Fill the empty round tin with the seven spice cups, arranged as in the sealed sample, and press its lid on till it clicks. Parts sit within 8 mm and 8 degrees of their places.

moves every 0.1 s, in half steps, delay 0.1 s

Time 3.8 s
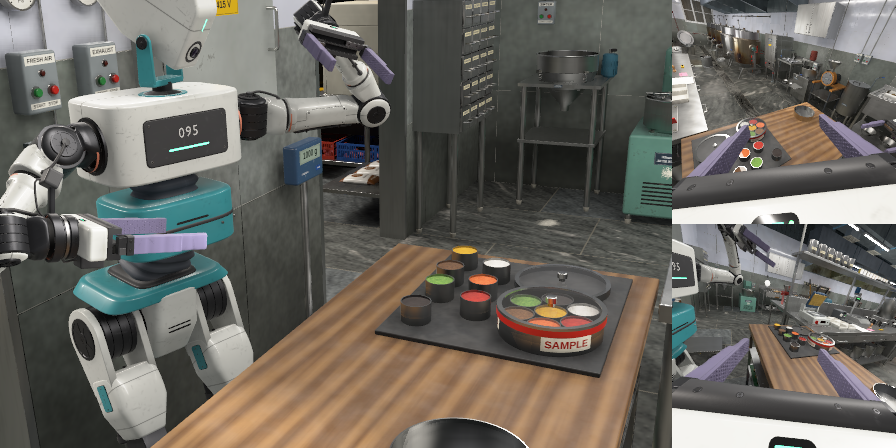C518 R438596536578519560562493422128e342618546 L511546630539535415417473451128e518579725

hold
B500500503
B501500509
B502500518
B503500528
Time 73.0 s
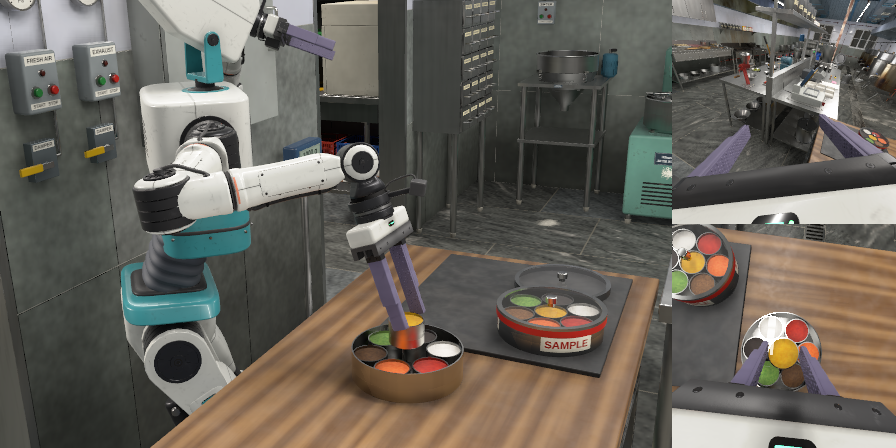C518 R527634532530594483452500412057e434580527 L496546743593535492502474404128e418579796

R502506502
R504512501
R502518502
R500526500
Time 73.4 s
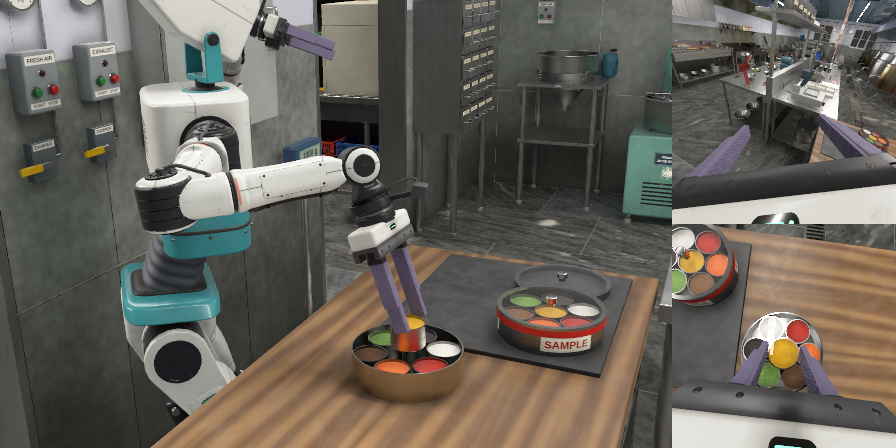C518 R528636532530594483452500412057e434580527 L496546743593535492502474404128e418579796

R500536500
R500542500
R500538500
R500526500
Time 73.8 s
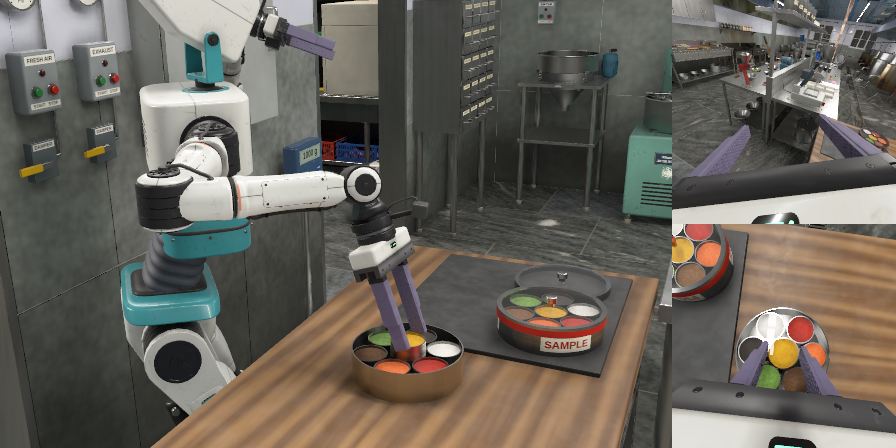C518 R528644532530594483452500412057e434580527 L496546743593535492502474404128e418579796

R498512500
hold
R500500500
hold
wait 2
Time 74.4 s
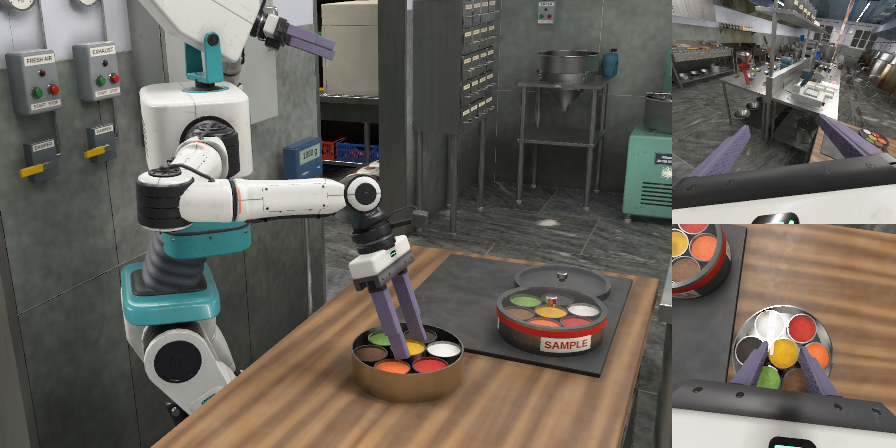C518 R528647532530594483452500412057e434579527 L496546743593535492502474404128e418579796

R500500500500500500510
R500500500500500500505
hold
hold
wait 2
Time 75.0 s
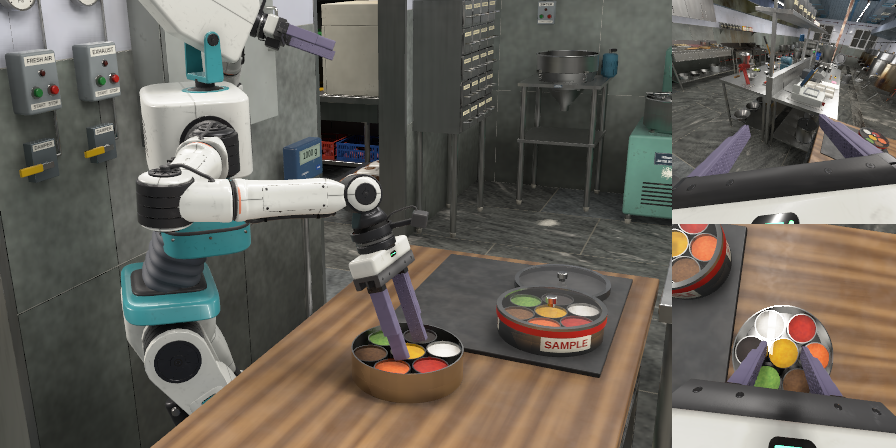C518 R528647532530594483452500412062e434579527 L496546743593535492502474404128e418579796

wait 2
R500478502500498500500e498508500
R505458507500496500497
R530462530500492498500
R556476555500488498493
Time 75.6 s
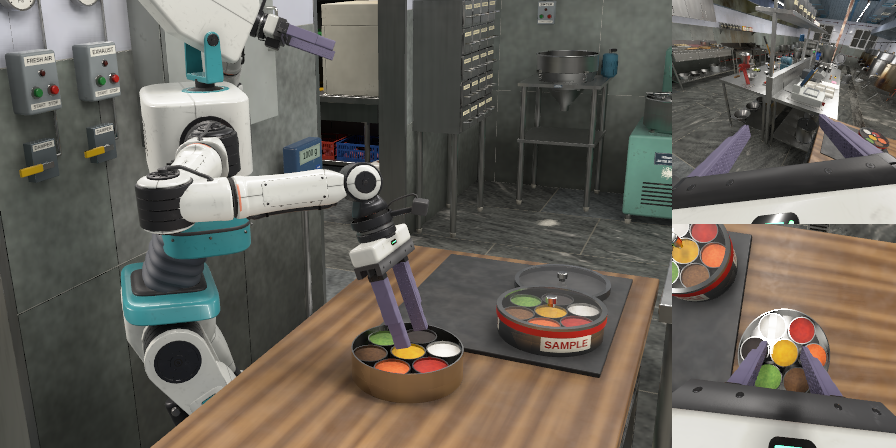C518 R529641533531594484454500411062e434580527 L496546743593535492502474404128e418579796

R570488567500488500500
R575496572500488498496
R575500574500488498500
R573500573500488498496
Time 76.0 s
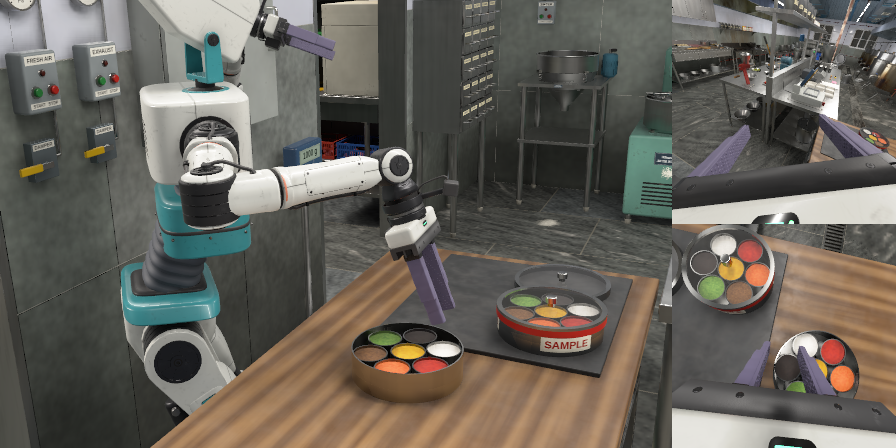C518 R544639548533593487462500407051e451579527 L496546743593535492502474404128e418579796

R573500573500488498500
R575500572499488496496
R575500572499488496500
R573500573500488498496e576494540 Le500500502
